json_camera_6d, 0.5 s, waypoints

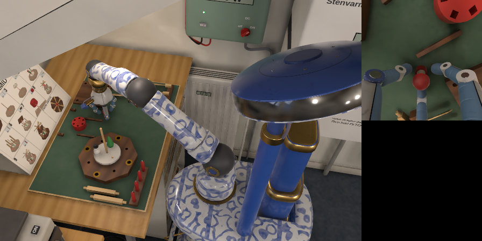R -324 -34 1627, 0 64 77, -32 -73 61, 39, tips 0 -28 146, 24 14 146, -24 14 147. Base. Camera 2062, 0 -64 -77
{"arm": {"position": [-0.324, -0.034, 1.627], "rotation": [-0.947, 0.248, -0.206, -0.322, -0.726, 0.607], "gripper": 0.039, "thumb": [0.000, -0.028, 0.146], "index": [0.024, 0.014, 0.146], "middle": [-0.024, 0.014, 0.147]}, "base": [0.000, 0.000, 0.000]}

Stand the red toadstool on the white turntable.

{"arm": {"position": [-0.324, -0.034, 1.627], "rotation": [-0.947, 0.248, -0.206, -0.322, -0.727, 0.606], "gripper": 0.024, "thumb": [0.000, -0.020, 0.146], "index": [0.017, 0.010, 0.146], "middle": [-0.017, 0.010, 0.147]}, "base": [0.000, 0.000, 0.000]}
